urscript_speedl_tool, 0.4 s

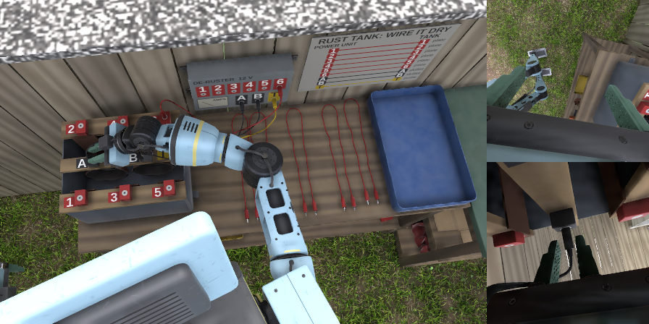R -416 1059 376, -83 55 -9, 11 -1 -99, 22. L -522 974 -3, 1 100 0, -9 0 100, 110. Base. Camera 2075, 1 95 32, 100 -1 0

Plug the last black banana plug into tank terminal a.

speedl(in_tool([-0.050, 0.019, -0.168, -0.11, 0.21, 0.43]), a=5) # right
rq_move(204) # right
speedl(in_tool([0.000, 0.000, 0.000, 0.00, 0.00, 0.00]), a=5) # left
rq_move(0) # left
set_base([0.000, 0.000, 0.000])
